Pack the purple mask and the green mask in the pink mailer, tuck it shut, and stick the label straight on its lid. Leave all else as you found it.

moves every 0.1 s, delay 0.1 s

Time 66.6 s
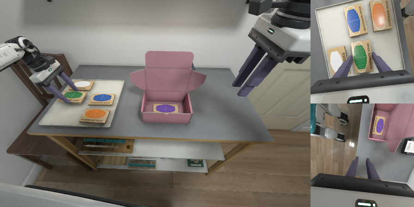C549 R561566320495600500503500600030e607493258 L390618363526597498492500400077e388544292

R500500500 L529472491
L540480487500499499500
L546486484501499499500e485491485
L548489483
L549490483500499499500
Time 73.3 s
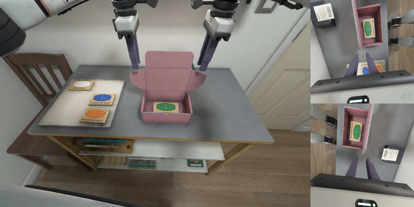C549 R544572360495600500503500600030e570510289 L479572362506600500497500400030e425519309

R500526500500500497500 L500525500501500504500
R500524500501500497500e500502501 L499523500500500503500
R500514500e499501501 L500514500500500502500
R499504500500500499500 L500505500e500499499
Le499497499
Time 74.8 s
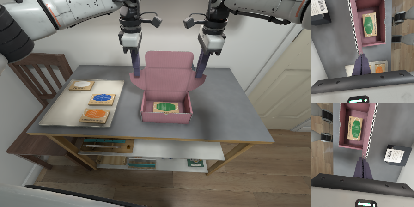C549 R544583360500600501504499600002e570512289 L479583362500600500498500400002e425523309

R499500494499522500500 L501500494500478500500
R498500492500527500500 L501500493500473500500
R497500491500530500500 L503500492500470499500
R496500492500531500500 L504500492499469499500
R495500493499532500500e503497497 L505500492499468500500
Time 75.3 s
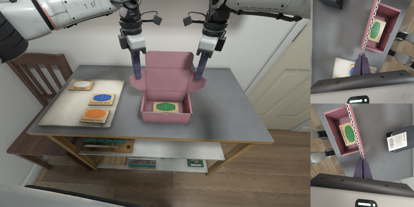C549 R543583356500600501549499587002e572509288 L480583359500600501544501410002e423522309

R494500493499533500500e502498498 L506500492500468500500
R493500494500532500500 L507500493500468500500
R492500494500532500500 L507500494500468499500
R491500495500531500500e501498499 L508500495501469499500e502494498
R491501495501530500500 L508500495502470499500
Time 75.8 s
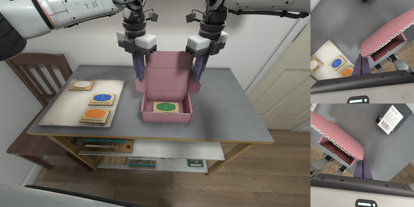C549 R539583353500600501590500543002e573506286 L483583355500600501588500452002e423521309

R492502495503528501500 L508501495503472499500
R493502495504525501500 L507502494504475498500
R494504494507520501500e510490492 L506504493507480498500
R496506492510515501500e517489489 L505506492510485498500
R498509490515509501500e520483484 L503508490515491498500
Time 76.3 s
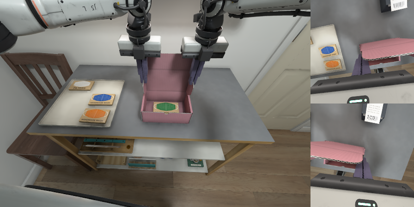C549 R535584350501599511600500498002e576501284 L487584352500599511600500496002e422518308

R499512488518504500500e521483482 L501511487518496498500
R501515486521502499500e519488484 L500514485521499499500
R501517485523501499500e514492488 L499516485523500499500
R501517486521500499500e505495494 L499517486521500499500
R501518488520500499500e498502502 L499517488521499499500
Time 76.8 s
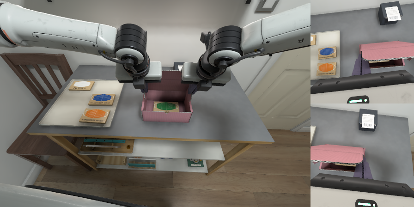C549 R535591343502587550600502493002e587493275 L487590344502587550600497501002e413516305

R500519489520500499500e503520512 L498518490521499499500
R500519490520501499500e510541521 L499518491521499499500
R500516494518501500500e511547521 L500516494518499500500
R500513496514500501500e505539515 L500513496514500500500
R499506499507500500500
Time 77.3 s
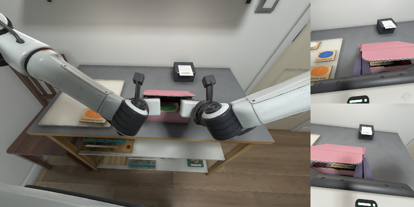C549 R535599338503561579600504494002e589507281 L487599339503561579600496500002e421524309

R499500500499500500500 L500500500499500500500
R501493503490500500500e512489490 L500493503490500501500
R502488505483499499500e516482484 L499488506483501502500
R502486507481498499500 L499486507481501502500
R501487507484498499512 L499487507484501502512
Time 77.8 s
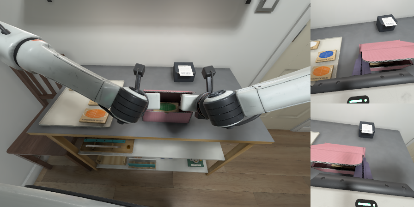C549 R535596339502572569600502495002e593507280 L487596341503572570600497499002e418521307

R500491505491499500500 L500491504491501501500
R499496502497500501500 L500496502497500500500
R500499500
hold
hold
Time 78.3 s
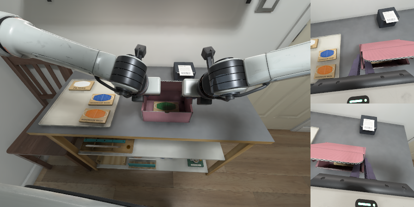C549 R535593340501580560600501496014e594501276 L487593342502580560600499498015e413516305

hold
hold
R500495494499500500503 L500495493499500500500
R499490487 L500490486498500500503
R499485479499500500500 L499486479
R499485473e503485487 L499485474
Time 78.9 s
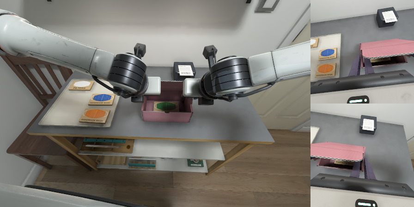C549 R535591337501580559600501496014e595499274 L487591339502581559600498498014e413515304

R499489476500500500503 L499488476
R501493483499500500504 L497493483499500500500
R508497493497499505500 L487498495495503497500e473501489
R517499499495498512509 L474502506490505493504e443506475
R525499501492497519500 L463506515484508488500e426516459
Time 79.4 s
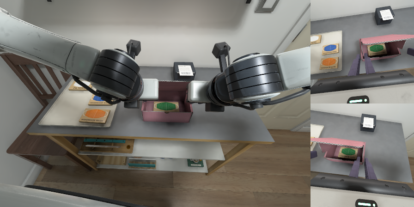C549 R536586327498582558600504496018e600495268 L484585329505582557600496497017e408512301

R528498501490496524510e562543452 L460507523480509485509
R524499502490495526500e549549458 L471511536480509485500
R518500504490495526511 L485515547482507486509
R511500505491495523500 L494516549484506488500
R505500504492495521500 L499515545486505490500
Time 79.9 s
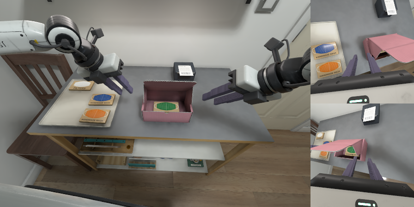C549 R548585328458581541589546499044e627516247 L468591345534591524594468489039e383523287

R502499503493496520512 L506515541488504492524
R502499503492496520500 L516516537490503494500
R501499503492496521514 L526516535492503495533
R499499504492495523500 L540516527495502497500
R497498504491495525517 L554517517499500499521
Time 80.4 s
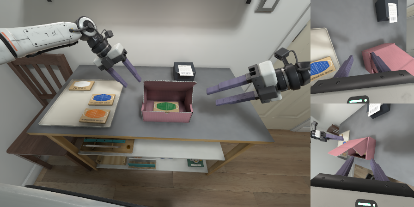C549 R551585330427563525565576495070e630529246 L473599368549587500587451491084e403533303

R495497504490495526500 L561515508501500500500
R492497504490495526521 L562513500
R486498504490496526500 L561511493
R481498504491496526514 L559508489
R482498503492496522500 L549506488
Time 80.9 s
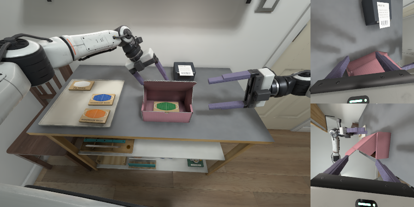C549 R548584333405529510527595484109e624545256 L501606372551586498586449492105e429539311

R486499503494497516500 L537505491
R492499502497499509500 L521503495
L507501498
hold
hold
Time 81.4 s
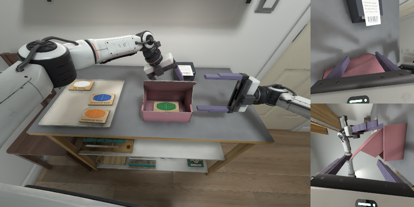C549 R541583334400499503499596474121e617555263 L521609368550586499586450492105e440540312

R484503501503500499500e497500505 L500500498
R467506501505500499500e494500508 L501501496
R458504501504500500500 L500501496
R458501502 L500501497
R464500501 L501501496
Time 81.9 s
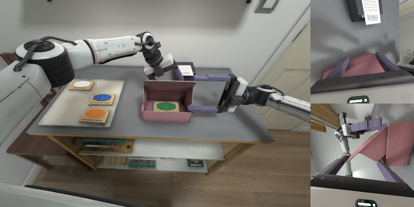C549 R529584334400500503499598479121e615555266 L521609367550586499586450491105e438540312

R474500501500500500495 L501502496
R486501501501500500500 L500501497
R496501500503500499490
R500501498506500499500
R500501496509500500493
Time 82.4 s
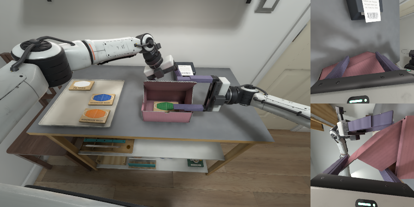C549 R517585335400500503500598481112e612557269 L522610365550586499586450491105e437539312

R500502495512500500500
R500503494514500499490
R501504494515500499500
R500505495515500500490
R500506496515500499490 L500502498500501501500
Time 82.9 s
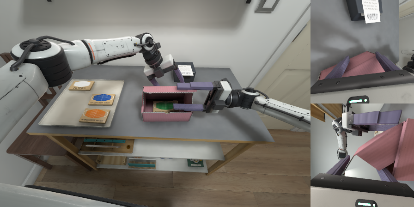C549 R517586332400500503500600499098e613559266 L522609366551586499586449492105e437539312

R500506496516500499490
R500508498516500499490
R500509499514500499475
R500509500511500499500
R500509500507499499485
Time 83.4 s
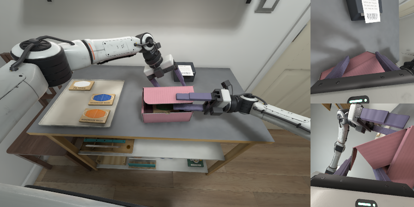C549 R517591330400499503500596527061e613564264 L522609365551586499586450491105e437539312

R500510501502499499500
R500507503498500499490
R500506504494500499500 L500500501
R501506505491500499497e497496506
R501504504489501499500 Le501496500
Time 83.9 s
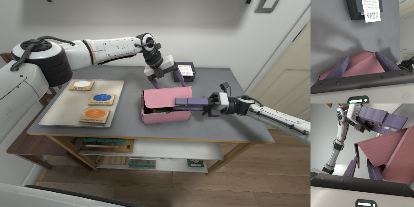C549 R517594330400499502500595531039e611566265 L522610365550586499586450491105e437539312

R501502504489501500496
R502502504489501500500
R502503504489501500500
R502502504486501500500
R502501505483501500500 L500501499500501500500
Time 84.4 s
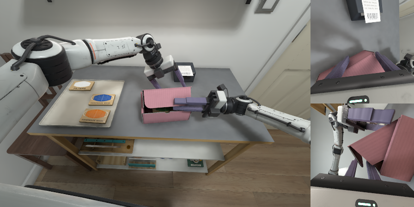C549 R517596331400499502500599511033e610565267 L522610365550586499586450491105e437539312

R502500504485502499500 L500500499
R502500503488503498500 L499499498501502500500
R502500502489503498500 L499497498501503500500
R502500502489504498500 L499497498501503501500
R502501502490504498500 L500496498502503500500
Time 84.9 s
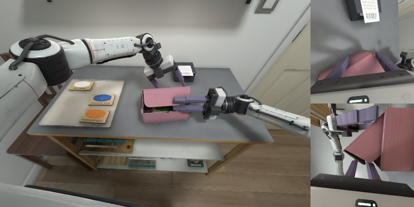C549 R517595332400502504501599486033e611562267 L522609365551586499586450489105e437539312

R502501501490504498500 L500495497502504500500
R501502501490504498500 L499495497502505500500
R501502501490503498500 L499495497502505500500
R502501501488503498500 L499495498502504500500
R502500500486504498500 L499494498502505500500
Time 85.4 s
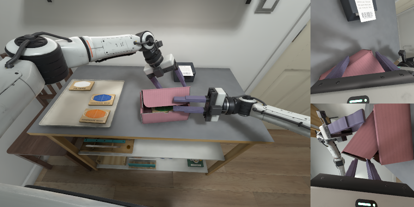C549 R517595332401506509503595469033e614559265 L522607364550587499585451482105e436537312

R501500499485505499500 L500494497502505499500
R500499499485505499500 L500495497503504499500
R500501498483505499500 L499496497503505500500
R499502497482506498500 L499496496503507500500
R499504497481508497500e508484496 L500497496503506500500
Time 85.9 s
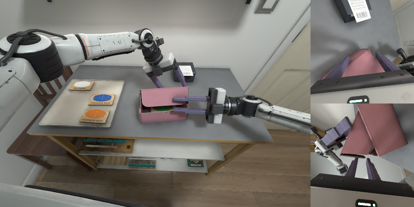C549 R517595331402511514502583445032e617555263 L521605363550587499583452472105e434536312

R500504497482508496500 L499498496503505500500
R500505497483506495500 L499500496502505500500
R501507498484505494500 L499502497502505500500
R502511497490503496500 L499504497502505500500
R502513497 L498505497502504500500
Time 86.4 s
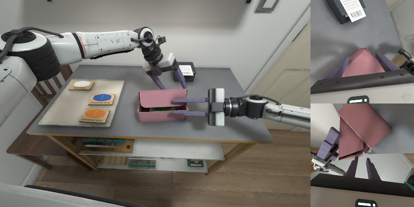C549 R516596328405524519500562422032e620546262 L521603361550587499580454462105e432535312

R501514497 L497505498502504500500
R501513497 L497505498501504500500
R501512496 L498505498501504500500
R502510495 L498504497501503500500
R504503490 L498505497501503500500
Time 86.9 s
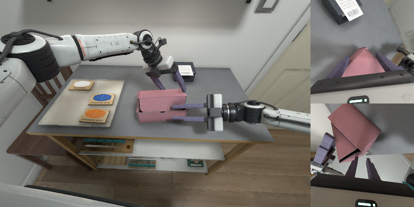C549 R516603326405525519500560420032e620548262 L521605360550586499577455455105e431536311

R508495486498501499489 L499506498502504500500
R516490491492501497500 L500507498502504501500
R522489499487502495480 L500508499502503501500
R523489504485502494500 L500508499
R523489505485502494474 L500507500501502500500
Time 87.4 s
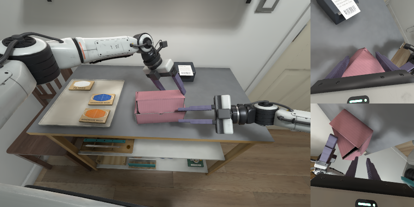C549 R523600322407532519500551414032e624541257 L521607359550586498574456449105e430538311

R523489507485502494500 L500507500502502500500
R522490510485502494468e497479503 L500507500502502500500
R520491518485502494500e493486509 L500506499
R518494526485502494500e486489519 L500505500500500501500
R515497535485502493500e477492530 L500504500
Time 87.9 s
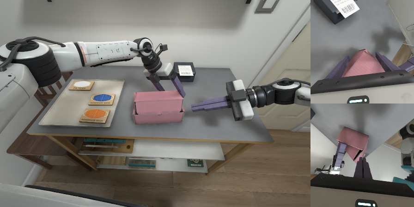C549 R535595327412546512500525403000e623529259 L521610359551586499572456446105e430539311

R513498540486503494500e473500534
R509498535488503495500e474504530 L499502500
R507499526491502496500
R504499514
R501500505
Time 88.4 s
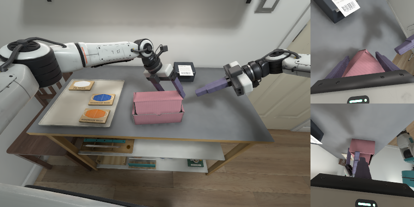C549 R542593345418557502498501400000e609528274 L521611359550586498573457446105e431540311

hold
hold
R493495496500504500500
R485489490500509500500
R477483485500513500500
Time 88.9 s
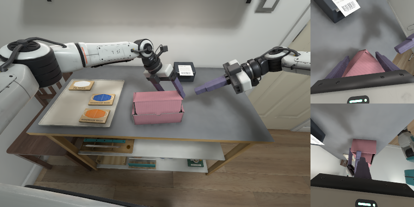C549 R540592345418557506493500400000e610527274 L521612359550586498573457446105e431540311

R471480482500516500500
R466482484500515500500e510481482
R461487489500512500500e499482494
R459496497500507500500e487486510
R459504503499503500500e480494520
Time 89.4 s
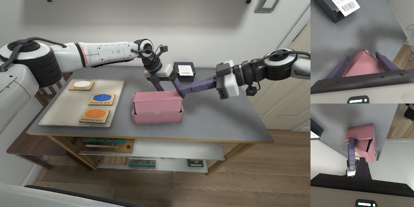C549 R522583338422557527468500405000e616516264 L521611359550586499573457446105e431540311

R462509505
R468511505
R478513503
R488514501
R496511499
